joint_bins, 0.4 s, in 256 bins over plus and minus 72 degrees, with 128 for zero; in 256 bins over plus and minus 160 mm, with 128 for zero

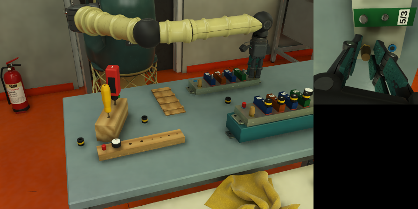R joints 95 -21 90 68 95 90 -162, 591 473 58, -1 0 -100, -94 33 0, 24. Torso joints 554. Base. Camera 1681 -320 677, -82 25 -52, 30 95 -2

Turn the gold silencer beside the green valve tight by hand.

128 128 128 128 128 128 126 1 128 128 128 128
